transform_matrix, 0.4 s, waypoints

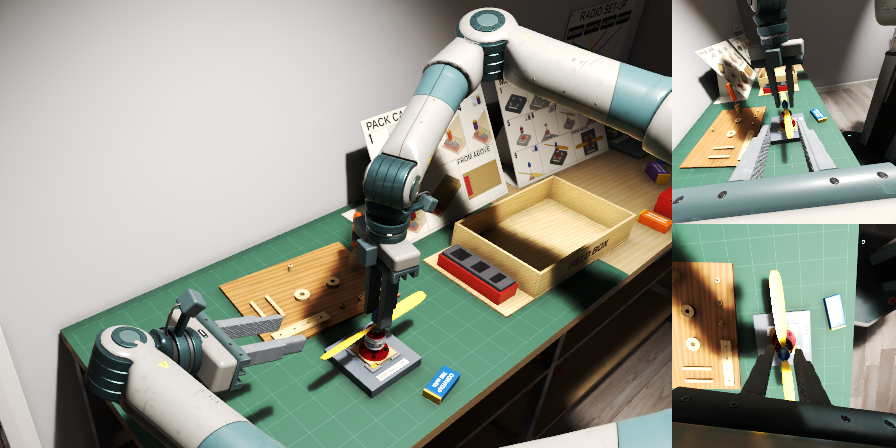R 542 -118 116, 0 0 -100, -72 69 1, 32. L 646 49 183, -47 -80 -37, -86 51 0, 45. Base. Camera 392 681 835, 23 -80 -56, -95 -31 5
right matrix: -0.692 -0.722 -0.005 0.542 -0.722 0.692 0.003 -0.118 0.001 0.006 -1.000 0.116; gripper: 0.032
left matrix: -0.187 -0.860 -0.474 0.646 -0.320 0.510 -0.799 0.049 0.929 0.002 -0.370 0.183; gripper: 0.045
base: 0.000 0.000 0.000

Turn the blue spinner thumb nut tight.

right matrix: -0.685 -0.729 0.001 0.542 -0.729 0.685 -0.002 -0.118 0.001 -0.002 -1.000 0.116; gripper: 0.000
left matrix: -0.187 -0.861 -0.474 0.646 -0.321 0.509 -0.798 0.049 0.928 0.003 -0.371 0.183
